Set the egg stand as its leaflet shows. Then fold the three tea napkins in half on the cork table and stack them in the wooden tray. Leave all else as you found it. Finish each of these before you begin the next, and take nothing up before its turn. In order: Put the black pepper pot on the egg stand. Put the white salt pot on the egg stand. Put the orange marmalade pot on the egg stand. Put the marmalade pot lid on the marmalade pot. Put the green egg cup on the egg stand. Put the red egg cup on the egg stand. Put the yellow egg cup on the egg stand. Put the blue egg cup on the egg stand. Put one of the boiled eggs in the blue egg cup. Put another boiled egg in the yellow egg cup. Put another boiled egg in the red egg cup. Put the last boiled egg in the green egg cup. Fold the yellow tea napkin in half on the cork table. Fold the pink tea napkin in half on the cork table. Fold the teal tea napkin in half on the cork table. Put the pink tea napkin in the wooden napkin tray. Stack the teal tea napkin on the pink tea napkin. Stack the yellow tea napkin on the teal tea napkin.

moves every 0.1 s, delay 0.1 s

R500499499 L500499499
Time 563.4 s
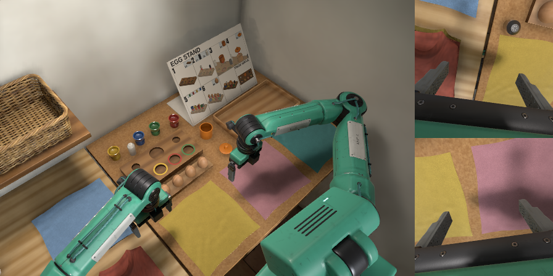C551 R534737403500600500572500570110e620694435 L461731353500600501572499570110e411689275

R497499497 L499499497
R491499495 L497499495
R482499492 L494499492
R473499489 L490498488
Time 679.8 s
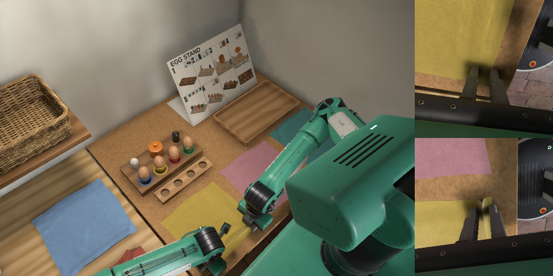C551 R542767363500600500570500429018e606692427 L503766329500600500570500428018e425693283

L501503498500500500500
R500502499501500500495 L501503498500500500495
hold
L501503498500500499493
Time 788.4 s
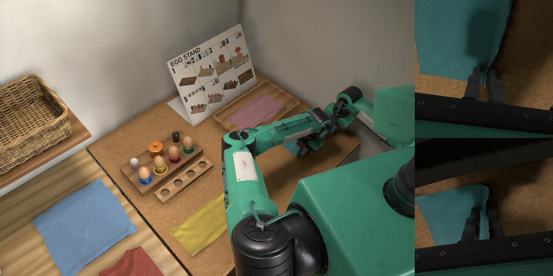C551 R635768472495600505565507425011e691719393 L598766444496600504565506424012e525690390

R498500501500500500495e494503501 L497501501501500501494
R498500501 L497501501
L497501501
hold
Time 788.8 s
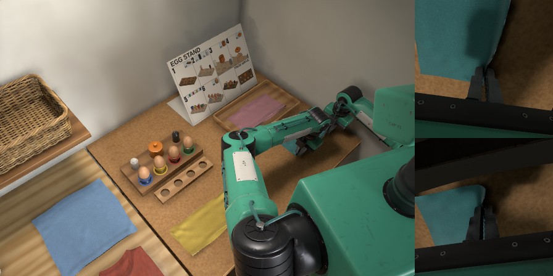C551 R635768472495600505565507424004e690720394 L597766444495600505565507424006e525690390

L498501500500500500490
hold
hold
hold
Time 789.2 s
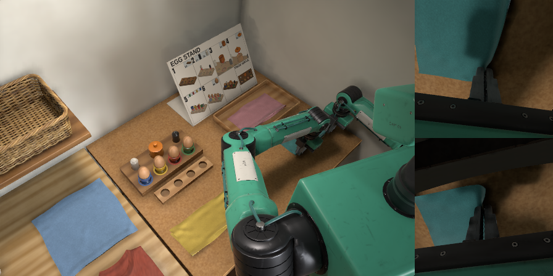C551 R635768472495600505565507424004e690720394 L597766444495600505565507424002e525690390

R499497500501500500500 L498498500501499501500
R498493501502500501500 L497495501502499501500
R497488502503500502495 L496490501502500502500
R496485501503500503500 L496486501503501503500
R496483502503500503500 L496484502504500503500
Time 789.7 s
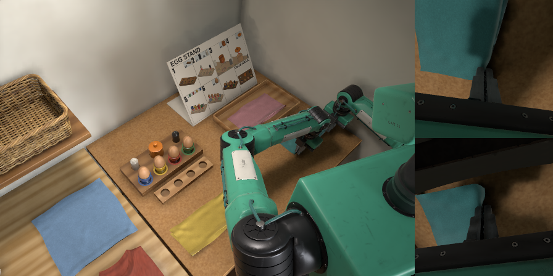C551 R634765473494600507565510425002e691720393 L596764445493600506565509425002e524689390

R495481503504500504500 L495483503504500503500
R494479505504500504500 L494481505504500504500
R493478505504500504500e498499503 L493479506504500505500e500484506
R492477507504500504500e496500504 L492478507504500504500e499483506
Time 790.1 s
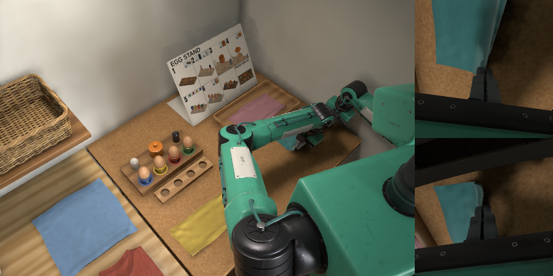C551 R632758475488599512564517425002e692718394 L594757447488599512564517425002e523685392

R490476508505500504500e495499506 L491476507504500504500
R488474509505500504500e494497508 L489475508504500504500
R487473509505500504500e493497510 L487474510505500504500
R486472511504499504500e491497512 L485473511505499504500
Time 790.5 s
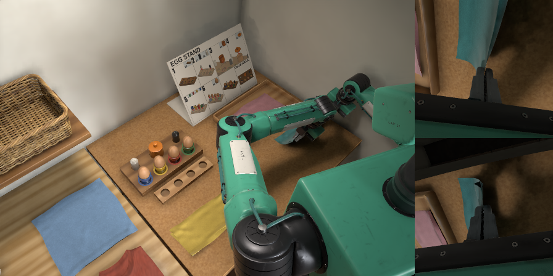C551 R628749479483597518563525427002e691718396 L591748450482597517563525426002e521678395

R484472512504499504500 L484473512504499504500
R482474513504500504500 L483474513504500504500
R481476514504500503500 L482476513504500503500
R479477515504500502500 L480478514503500503500
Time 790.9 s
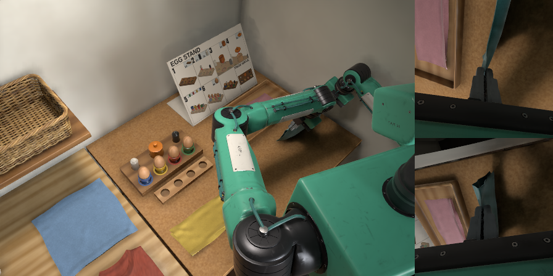C551 R622738484477594524562533429002e687716401 L585737456477594523562533428002e518671396

R477479515503499502500 L477479515503499503500
R474481515503499503500e475496517 L474480515503499502500
R472481516503500503500 L472481516503500502500
R469483516503500502500 L470484516502500502500
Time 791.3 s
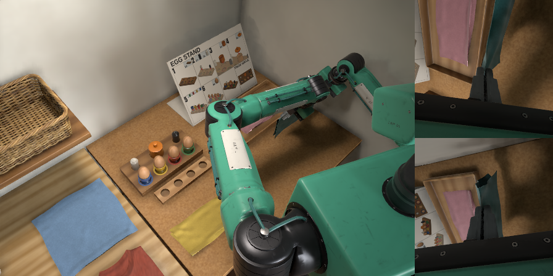C551 R612729491473592527561538431002e679714408 L575728462473592527561538430002e512666397

R469486517 L470488516502500502500
R470491518502500501500 L470492517
R471495518e471494515 L471496517502499501500e490494499
R471498518502500501500e471494513 L472498517
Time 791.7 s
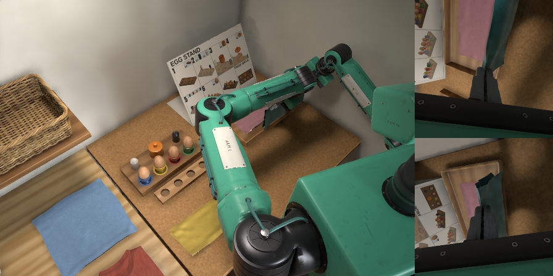C551 R598724500471591530560542432002e665710416 L561723470471591530560542432002e505661396

R472499518e472492512 L473499517501500501500
R473499517502500501500e473491512 L473500517501500501500
R474499517e473490511 L474500517
R474499517501499501500e474489511 L475500516
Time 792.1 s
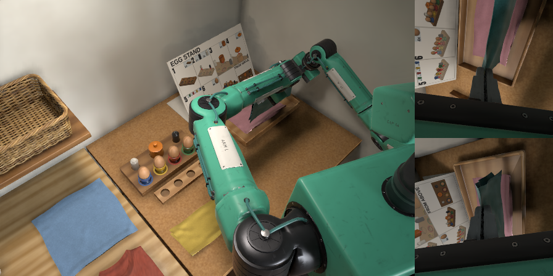C551 R588724506470590531560543433002e657708420 L551723477469590530560543432002e502660395

R475500516501499501500e474488511 L475500516501500500500
R477501515 L476502515502500501500
R478500515 L478501515
R479501514 L480502513
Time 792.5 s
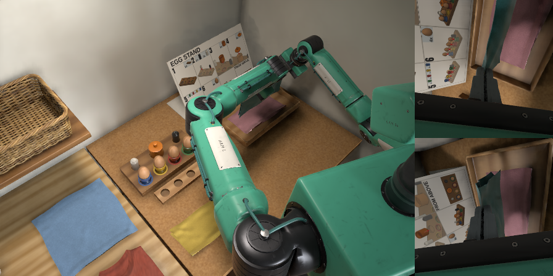C551 R576725515469590532560544433002e644702425 L540724485469589532559545433002e500661395

R480502513 L481502513
R482502512 L482503511
R484501511501500501500 L484502510
R486502509 L486502509
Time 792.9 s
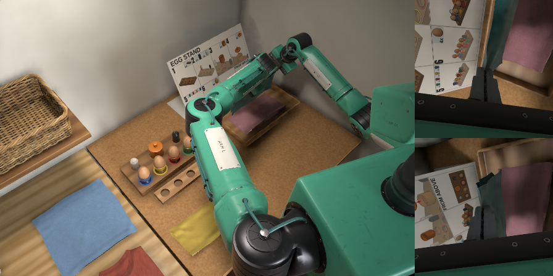C551 R569726520469590532560544434002e638697427 L533725490469589532559545433002e500662395

R488501507 L489502507
R490501505e488487505 L491502505
R493500504e492487506 L492501504
R497500502e495491504
